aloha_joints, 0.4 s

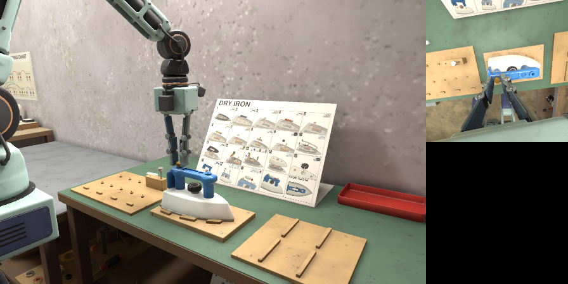R joints -16 17 -32 118 12 47 -32, 425 -84 986, 0 0 -100, 16 -99 0, 21. Torso joints 368. Base. Camera -101 -629 1204, 75 62 -23, 63 -78 -2
[-0.278, 0.301, -0.553, 2.066, 0.210, 0.829, -0.562, 0.15, 0.368, 0.000, 0.000, 0.000]

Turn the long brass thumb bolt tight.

[-0.139, 0.280, -0.391, 2.069, 0.141, 0.817, -1.365, 0.15, 0.368, 0.000, 0.000, 0.000]
